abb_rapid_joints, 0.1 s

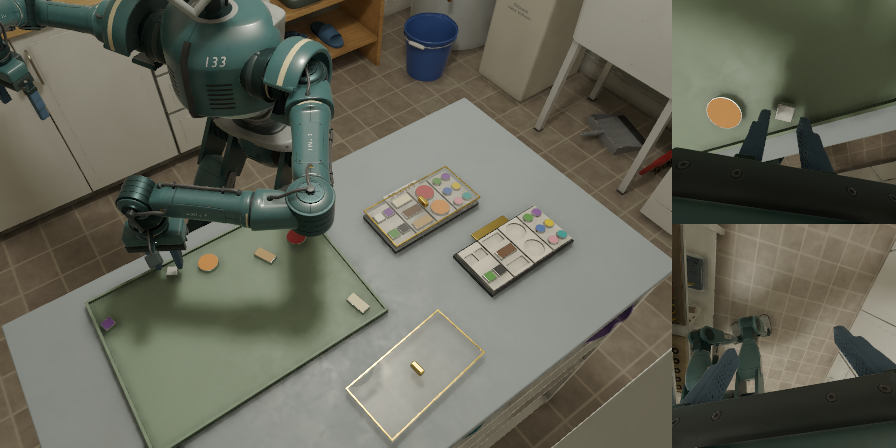R joints 52 83 -24 125 -77 115 -137, 310 -367 170, 0 0 -100, 0 -100 0, 110. L joints 86 35 -86 103 87 -93 99, 446 120 48, 0 0 -100, 52 -86 0, 32. Torso joints 337. Base. Camera 812 702 958, -54 -28 -79, -47 88 0
T_ROB_R: MoveAbsJ [51.8,82.7,-24.4,125.2,-77.1,115.1,-137.3], vmax, fine, tool0;
T_ROB_R: g_MoveTo 110.0;
T_ROB_L: MoveAbsJ [85.8,34.8,-85.7,102.8,87.1,-92.7,99.0], vmax, fine, tool0;
T_ROB_L: g_MoveTo 31.8;
Set_torso [337.0];
Set_base [0.0,0.0,0.0];

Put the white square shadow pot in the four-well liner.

T_ROB_R: MoveAbsJ [51.9,82.6,-24.4,125.1,-77.1,115.1,-137.3], vmax, fine, tool0;
T_ROB_L: MoveAbsJ [85.0,34.8,-86.1,102.8,86.3,-92.0,98.9], vmax, fine, tool0;
Set_base [-0.1,0.0,0.0];
